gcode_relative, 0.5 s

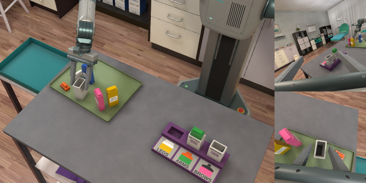R 672 -448 86, 45 7 -89, 14 -99 0, 62. L 488 421 249, 75 -65 -7, -66 -74 -12, 128. Base. Camera 1344 289 1243, -53 -33 -78, -53 85 -1

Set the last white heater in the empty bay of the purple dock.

T1 G91 G1 X0.0 Y0.1 Z0.0 A-0.5 B0.0 C0.0 S30.7
